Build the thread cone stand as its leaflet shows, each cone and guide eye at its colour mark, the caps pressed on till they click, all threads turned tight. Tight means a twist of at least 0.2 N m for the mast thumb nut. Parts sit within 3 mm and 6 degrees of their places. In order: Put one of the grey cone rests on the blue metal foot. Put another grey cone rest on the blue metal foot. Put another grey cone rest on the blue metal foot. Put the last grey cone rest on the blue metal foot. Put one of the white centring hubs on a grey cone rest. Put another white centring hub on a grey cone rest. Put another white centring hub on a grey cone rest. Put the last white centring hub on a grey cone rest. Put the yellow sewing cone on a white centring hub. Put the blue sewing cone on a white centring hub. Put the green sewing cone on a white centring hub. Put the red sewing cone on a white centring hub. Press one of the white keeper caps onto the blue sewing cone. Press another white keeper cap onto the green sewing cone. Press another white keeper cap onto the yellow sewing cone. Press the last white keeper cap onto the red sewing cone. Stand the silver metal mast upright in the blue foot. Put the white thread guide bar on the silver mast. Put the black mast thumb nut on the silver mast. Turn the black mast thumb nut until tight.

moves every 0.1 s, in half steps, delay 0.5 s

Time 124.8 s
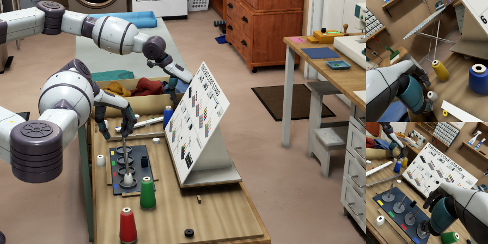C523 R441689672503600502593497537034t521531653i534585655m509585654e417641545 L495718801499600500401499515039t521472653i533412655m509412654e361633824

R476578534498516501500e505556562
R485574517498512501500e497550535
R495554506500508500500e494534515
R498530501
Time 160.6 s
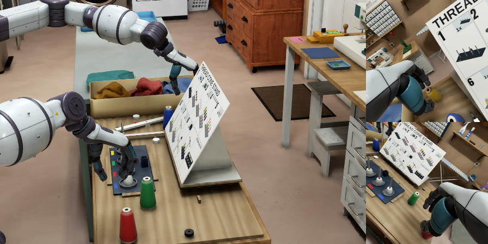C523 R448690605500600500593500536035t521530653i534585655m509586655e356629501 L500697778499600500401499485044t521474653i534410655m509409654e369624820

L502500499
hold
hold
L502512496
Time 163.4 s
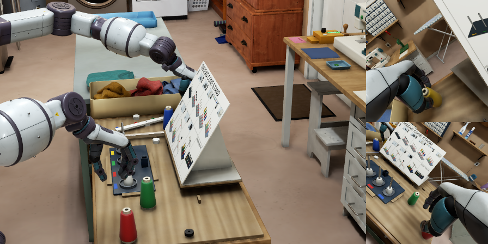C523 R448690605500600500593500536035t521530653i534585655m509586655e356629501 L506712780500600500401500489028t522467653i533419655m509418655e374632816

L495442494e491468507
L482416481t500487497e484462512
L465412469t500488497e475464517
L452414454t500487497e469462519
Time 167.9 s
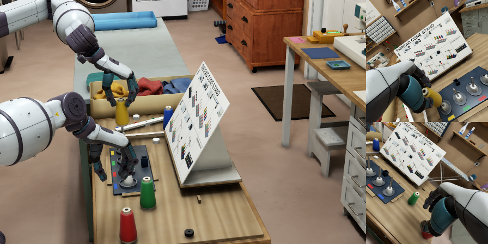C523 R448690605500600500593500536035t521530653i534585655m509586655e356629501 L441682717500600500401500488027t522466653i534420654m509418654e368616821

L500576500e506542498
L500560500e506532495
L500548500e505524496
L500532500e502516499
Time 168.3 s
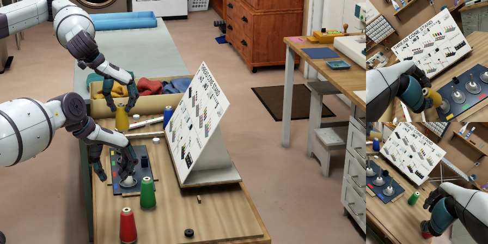C523 R447690605500600500593500536035t521530653i534585655m509586655e356629501 L440689717500600500401500489027t522466653i534420654m509418654e368619820

L500520500t499489498i499506499m501506498
L498510501
Lt499491498i499504499m500504498
Lt500497499i500501499m499502499
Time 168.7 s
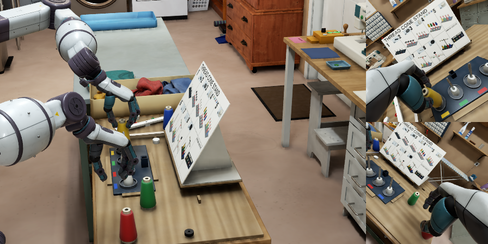C523 R448690605500600500593500536035t521530653i534585655m509586655e356629501 L441704717499600500401499489027t522466653i534420654m509418654e370626820

L500504500t501500500i500499500m499500500
hold
Lt501500500i500499500m500499500
Lt501501500i500499500m500499500
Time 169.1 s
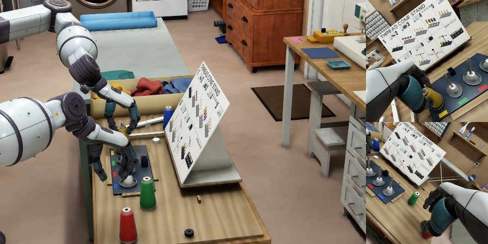C523 R447690605500600500593500536035t521530653i534585655m509586655e356629501 L441708717500600500401500489028t521467653i534420655m509418654e370629819

Lt500503500i500497500m500497500
Lt500506500i500492500m500493500
hold
Lt500502500m500496500
hold
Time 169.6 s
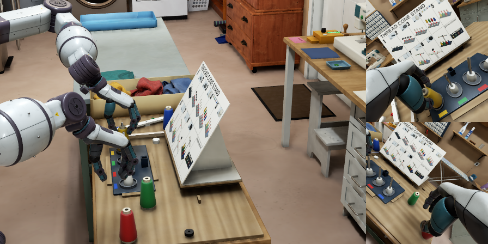C523 R448690605500600500593500536035t521530653i534585655m509586655e356629501 L441709717500600500401500489031t521469653i534418655m509417655e370629819

Lm500501500
Li499500500
hold
hold
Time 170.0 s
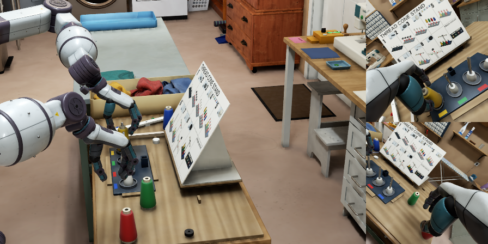C523 R448690605500600500593500536035t521530653i534585655m509586655e356629501 L441709717500600500401500489043t521474653i534411655m509410655e370629819

L500472500
L500442500t500498500i500501500m501502500
L501426502t500496500i500505500m501504500e492458506
L505432509500506500500t500495499i500502499m500502499e485458507
L518448536500516500500t500499500i500501500m500501500
L532468567501526502500
L540488590501532502500t500495499i500503500m500503499
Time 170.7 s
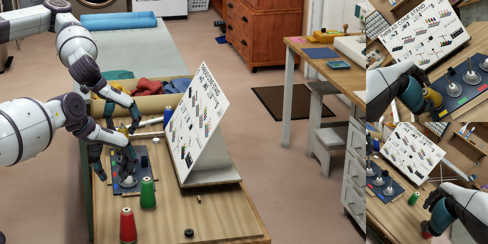C523 R448690605500600500593500536035t521530653i534585655m509586655e356629501 L441707717500600500401500489042t521473653i533410655m509411655e370628820

L548494600500536500500t500500501i501500500m500501500
L550502603499536498500t500499500i501500500e428500531
L549506601499536498500t500495499i500502500m500503500e443496524
Re500504500 L549512601499536498500t500501500i500501500m500500501e460500516
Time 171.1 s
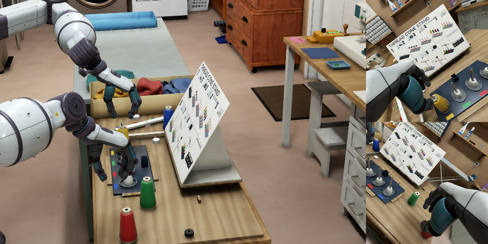C523 R448690604500600500593500536035t521530653i534585655m509586655e356629501 L442693720500600500400500495035t521469653i533413654m509414654e365621822

L548518600500538500500e475510510
L553510601499538498500m500498500e488504504
L545530600500536500500e498516501
L546532598500536500500e510522497
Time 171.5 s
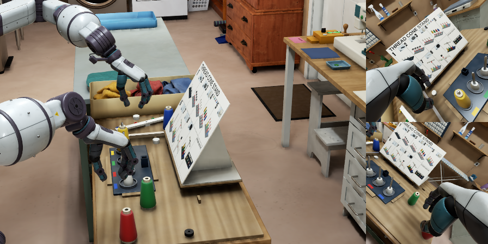C523 R447690605500600500593500536035t521530653i534585655m509586655e356628501 L452691740500600501402499520034t521469653i534414654m509415654e350620830

L547534593500536500500e524526492
L545548590500536500500e537534486
L542556584502538499500e544538481
L535568571502536499500e548542477
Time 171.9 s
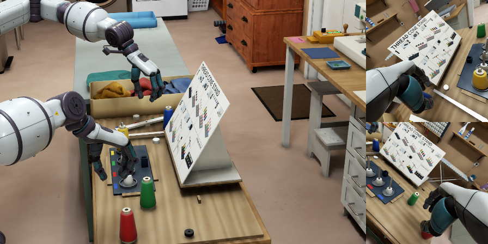C523 R447690605500600500593500536035t521530653i534585655m509586655e356629501 L462694760499600500411499546034t521469653i534415654m509415655e344621832

L527576555502534499500e549546475
L516574533503526500500e543540477
L507558515503518500500
L501532504502510499500
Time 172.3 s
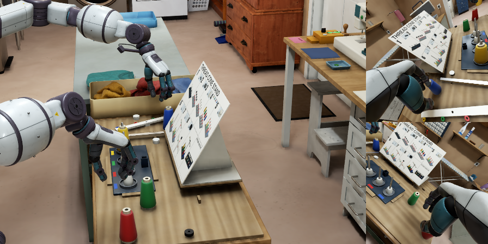C523 R447690605500600500593500536035t521530653i534585655m509586655e356629501 L471702780499600499426500568034t521469653i534415654m509415654e349627831

hold
hold
hold
hold
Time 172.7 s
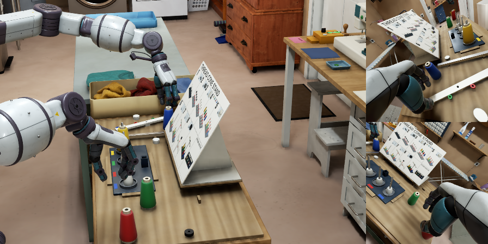C523 R448690605500600500593500536035t521530653i534585655m509586655e357629501 L477717792500600499445501583034t521469653i534415654m509415654e358636826

hold
L502506499501500502500
L506518498
L506530498501502502500
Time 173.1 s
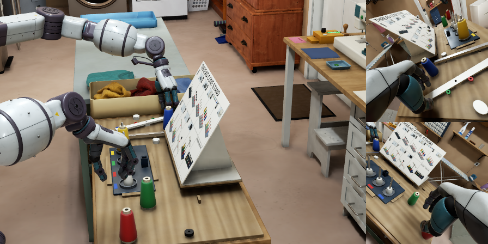C523 R447690605500600500593500536035t521530653i534585655m509586655e356629501 L478721793500600500449501586034t521469653i534415654m509415654e360638825

L504536499
L503534498
L502524499
L500512500
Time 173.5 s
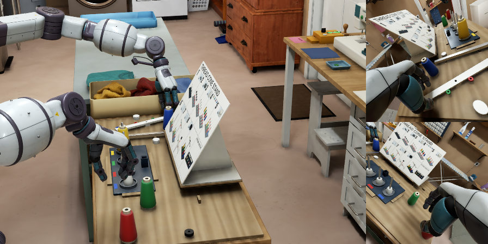C523 R448690605500600500593500536035t521530653i534585655m509586655e357629501 L478721793500600500448500586034t521469653i534415654m509415654e360638824

L498506501
hold
hold
Lt500496500i500503500m500503500
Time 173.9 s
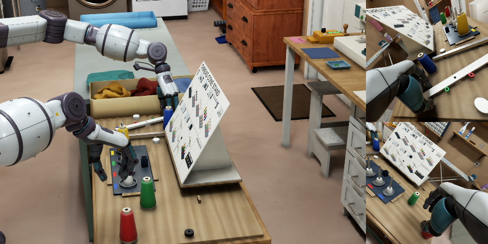C523 R448690605500600500593500536035t521530653i534585655m509586655e356629501 L479728792499600500449499586034t521469653i534415654m509415654e363642823

Lt500494500i500504500m500504500
L500502500m500504500
Lt500494499i500504500m500504500
Lt500494499i500504500m500504500
Li500504500m500504500
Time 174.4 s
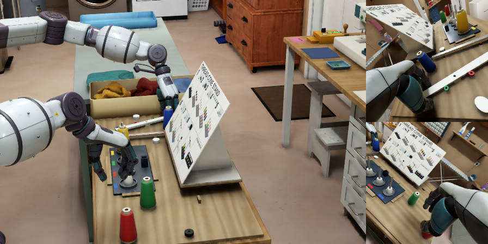C523 R447690605500600500593500536035t521530653i534585655m509586655e356629501 L479729792499600501449499586034t521469653i534415654m509415654e363642822

Lt500496500i500504500m500504500
Lt500502500i500504500m500499500
Li500505500m500499500
Lt501495499i499502499m500503499
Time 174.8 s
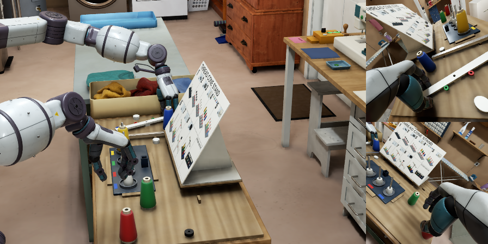C523 R447690605500600500593500536035t521530653i534585655m509586655e357629501 L479729793499600501449499586027t521466654i534419654m509419654e363642822

L498504501t502480495i498507497m499510497
Lt503469489i498512495m499515494
Lt504468488i498515495m499514494
L500502500m499514494
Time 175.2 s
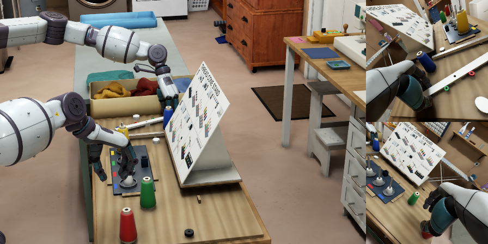C523 R447690605500600500593500536035t521530653i534585655m509586655e356629501 L479729792499600501449499586021t521463653i534423655m509422654e363642822

hold
hold
hold
hold
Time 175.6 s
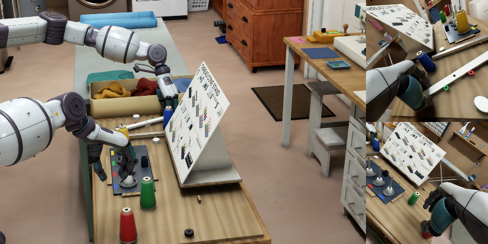C523 R447690605500600500593500536035t521530653i534585655m509586655e357629501 L479729793499600501449499586016t521460653i534424654m509424654e363643822

L500494500
L500484500
L497466500500496500500
L494450502500490500500
L487436505499480498500
L481426508499470498500e448454531
L477420510500464500500
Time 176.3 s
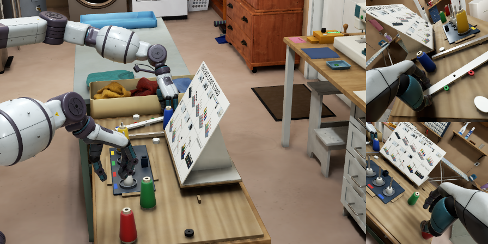C523 R447690605500600500593500536035t521530653i534585655m509586655e356629501 L479729793499600500449499586016t521460653i534424654m509424654e363642823

L480412510498462501500
L484412512498462501500
L490410516498462501500e455456517
L495408516500462500500t503471489e464456513
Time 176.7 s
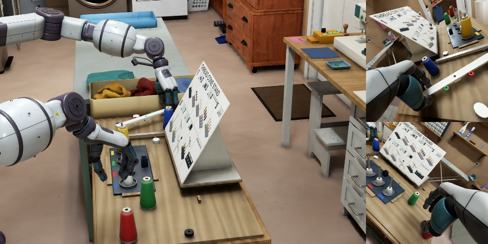C523 R448690605500600500593500536035t521530653i534585655m509586655e356629501 L477720793500600501443499582016t521460653i534423654m509424654e358638826

L500408516499462498500e467464510
L502412516500462500500e479470506
L508418517498462501500e487470503
L512424516500462500500e494466499
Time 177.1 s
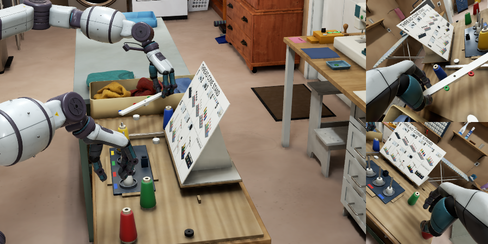C523 R447690605500600500593500536035t521530653i534585655m509586655e356629501 L473702795499600501423499563016t521460652i534424654m509424654e346628832

L515430513500462500500
L516434510500462500500
L516442510500462500500
L516442510500462500500
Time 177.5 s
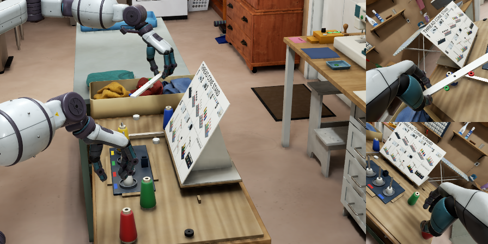C523 R447690605500600500593500536035t521530653i534585655m509586655e356629501 L473683799500600500408499539016t521460653i534424654m509424654e340620834

L516446510501462502500
L517448509503462500500
L518450506502462499500e523470487
L518452506500462500500e526466485
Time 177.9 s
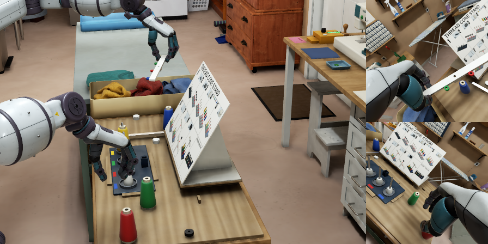C523 R447690605500600500593500536035t521530653i534585655m509586655e357628501 L476668802499600500401499512016t521460653i534424654m509424654e340614833

L516456508501462502500
L515462506501462502500
L514478502501462502500
L512500496502462499500
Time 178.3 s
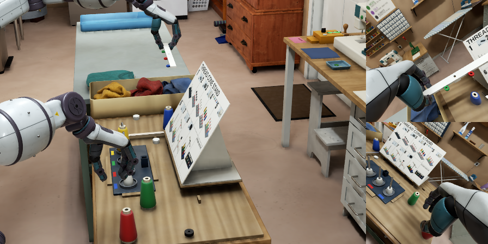C523 R447690605500600500593500536035t521530653i534585655m509586655e357628501 L479656805499600500401499483016t521460653i534424654m509424654e343610832

L509526488503462500500
L504560482501464502500e532500485
L502586476501468502500
L497604474501472502500
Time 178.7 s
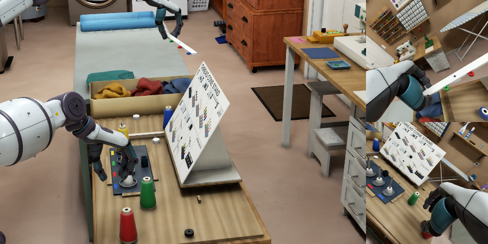C523 R448690605500600500593500536035t521530653i534585655m509586655e356629501 L482647806499600500410499456016t521460653i534424654m509424654e349604828

L497610474500476500500t502471489m499515493e527530492
L499608476500482500500e528528491
L500608477500486500500e531534488
L500610480500488500500e531540488
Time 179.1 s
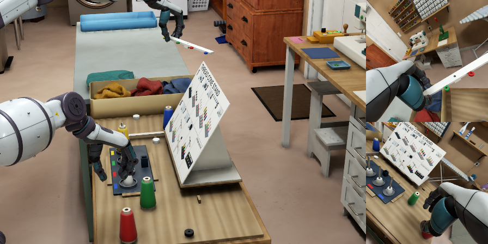C523 R447690605500600500593500536035t521530653i534585655m509586655e356629501 L484651804499600500426500433016t521460653i534424654m509424654e355602825

L499610483500490500500e527538489
L503604485500492500500e524536489
L503600488500494500500e527538486
L503590490500496500500e521534488
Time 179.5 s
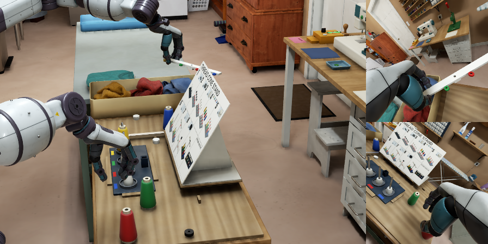C523 R448690605500600500593500536035t521530653i534585655m509586655e357629501 L484674799499600500439500421016t521460653i534424654m509424654e361608823

L504578492500496497500e521534488
L503574495e515532490
L502576496500498500500e517532489
L503560498e513524490
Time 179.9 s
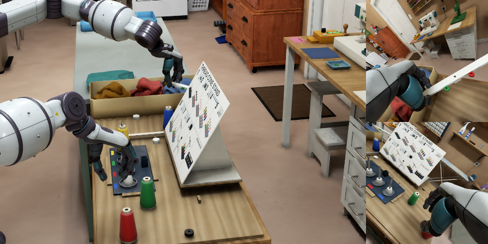C523 R448690605500600500593500536035t521530653i534585655m509586655e356629501 L484696795498600501445500416016t521460653i534424654m509424654e367616821

L500548497e508522494
L502522499e503510498
hold
L500498500
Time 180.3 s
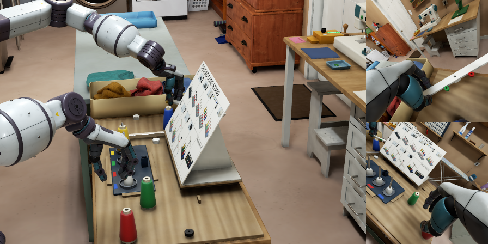C523 R447690605500600500593500536035t521530653i534585655m509586655e357629501 L485715794499600501448500415016t521460653i534424654m509424654e372623818

hold
hold
hold
L498504501498510494500
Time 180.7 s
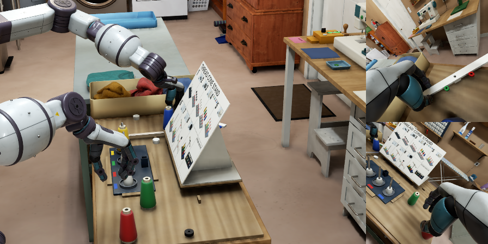C523 R448690605500600500593500536035t521530653i534585655m509586655e357629501 L485725793498600501448500414016t521460653i534424654m509424654e375628816

L497508502495520491500
L495506506495528494500
L497500505496532495500
L498498504498534497500e468494520
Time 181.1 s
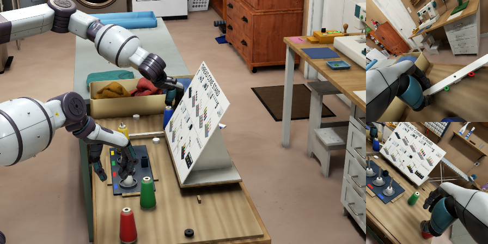C523 R448690605500600500593500536035t521530653i534585655m509586655e356629501 L485725793498600501448500414016t521460653i534424654m509424654e374628816

L498500501498534497500
L500498503502526499500
L498502501504516502500
L502500499506508505500
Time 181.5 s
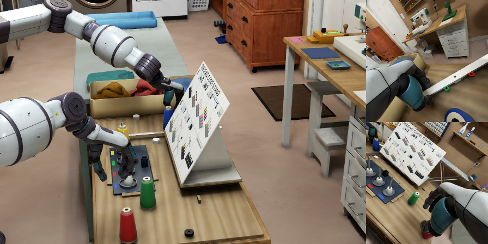C523 R447690605500600500593500536035t521530653i534585655m509586655e356629501 L485726794502600499436500423016t521460653i534424654m509424654e370629820

L500500497508502507500
L491500489
L483500485501500502500
L481500489501504502500
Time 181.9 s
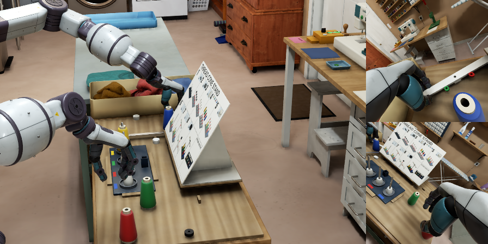C523 R447690605500600500593500536035t521530653i534585655m509586655e356628501 L485726794502600499421501439016t521460653i534424654m509424654e364628823

L492498496500510500500e495492504
L509500508500522500500
L526498520500530500500
L534500527500534500500
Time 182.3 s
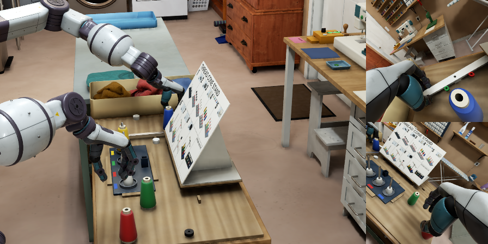C523 R448690605500600500593500536035t521530653i534585655m509586655e356628501 L483726793499600503420501440016t521460653i534424654m509424654e366627822

L537500527498534501500
L537500524499534498500
L538498523499534498500e512494493
L539500520499536498500
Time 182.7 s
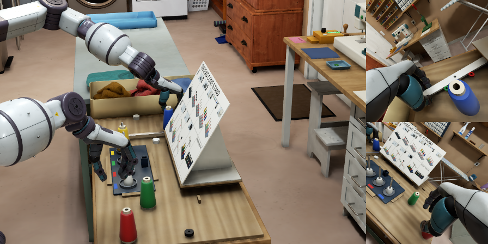C523 R447690605500600500593500536035t521530653i534585655m509586655e356629501 L483726793499600504414501450016t521460653i534424654m509424654e364626823

L544496517499536498500
L542500515499534498500
L544498514500534497500
L544500511502534499500
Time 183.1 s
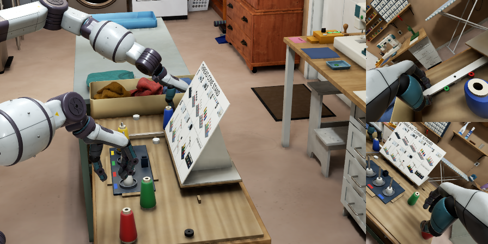C523 R448690605500600500593500536035t521530653i534585655m509586655e356629501 L491726798499600504404500473016t521460653i534424654m509424654e365626823

L546498510500534500500
L546500504499534498500
L545500503500534497500e538542468
L546500500502534499500
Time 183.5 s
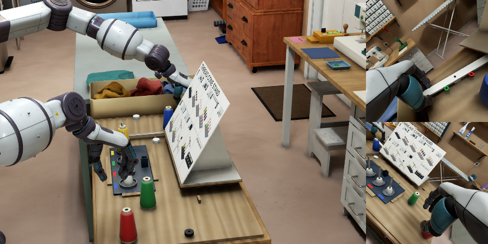C523 R448690605500600500593500536035t521530653i534585655m509586655e356629501 L500726802500600504400500498016t521460653i534424654m509424654e369626820

L545498496500532500500
L536504494500528500500
L529502495502522499500
L516500498502512499500
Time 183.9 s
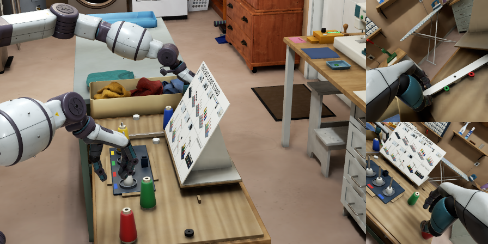C523 R448690605500600500593500536035t521530653i534585655m509586655e357629501 L510726803501600503403501523016t521460653i534424654m509424654e376634815

L504498499500504500500
L498498501
hold
hold
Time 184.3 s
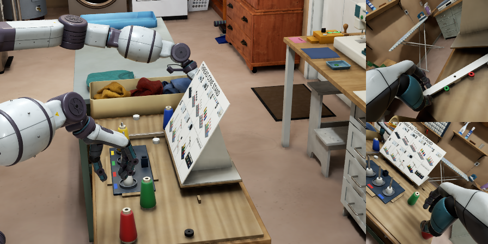C523 R448690605500600500593500536035t521530653i534585655m509586655e357629501 L518726802502600503410501544016t521460653i534424654m509424654e386642805

hold
L502500499498498501500
L500500497495498504500
L502500499492498506500
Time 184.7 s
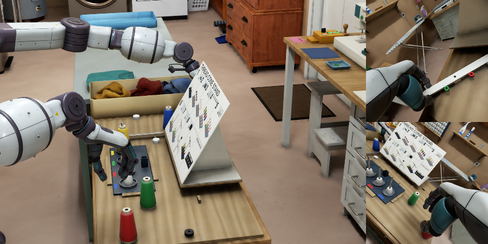C523 R447690605500600500593500536035t521530653i534585655m509586655e357629501 L520726802503600503412501548016t521460653i534424654m509424654e389644802

L504500505488498507500
L508490519
L511478537
L509468528498500501500t501471489i497515494
L501464512
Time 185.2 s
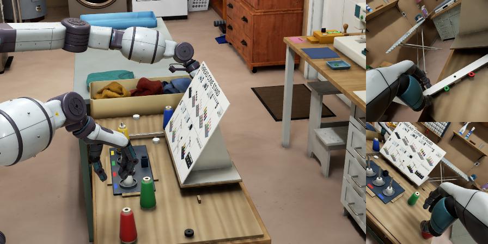C523 R447690605500600500593500536035t521530653i534585655m509586655e356629501 L520726802501600501412500547016t521460653i534424654m509424654e390644801

L496458501500502500500
L490450503500504500500
L487450503500506500500e484466525
L485448504500506500500
